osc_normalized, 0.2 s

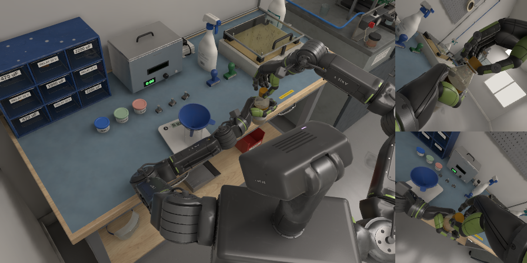R 548 9 263, -3 -1 -100, 67 74 -3, 22, tips 34 33 122, 22 79 127, 1 62 123, -12 61 121, -28 63 109. L 561 -38 191, 24 -97 4, -97 -25 -8, 0, tips 19 -39 118, 21 -50 121, 5 -41 118, -12 -48 119, -28 -59 109. Camera -297 184 1004, 65 3 -76, 10 -99 5

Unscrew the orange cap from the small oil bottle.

[0.013, 0.002, -0.003, 0.004, 0.016, -0.298, -0.21, -0.072, -0.122, 0.011, -0.005, -0.010, 0.000, 0.012, 0.065, 0.011, -0.003, 0.049, -0.001, -0.004, 0.051, 0.004, 0.011, 0.006, 0.002, 0.004, 0.003, 0.074, 1.00, 0.000, 0.000, 0.000, 0.000, 0.000, 0.000, 0.000, 0.000, 0.000, 0.000, 0.017, -0.005, 0.000, 0.000, 0.000]
